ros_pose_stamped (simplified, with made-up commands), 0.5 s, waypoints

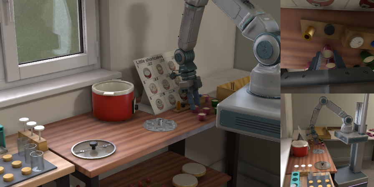R 419 -138 711, -28 2 -96, -6 -100 -1, 34. Base. Camera -368 1485 1343, 53 -79 -31, -83 -55 -1
pose: {position: {x: 0.4190, y: -0.1378, z: 0.7111}, orientation: {x: -0.990, y: 0.027, z: 0.141, w: 0.007}}
gripper: {position: 0.0341}
base: {forward: 0.0000, left: 0.0000, turn_left: 0.000}

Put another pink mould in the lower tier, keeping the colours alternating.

pose: {position: {x: 0.4343, y: -0.1259, z: 0.7645}, orientation: {x: -0.990, y: -0.016, z: 0.143, w: 0.000}}
gripper: {position: 0.0320}
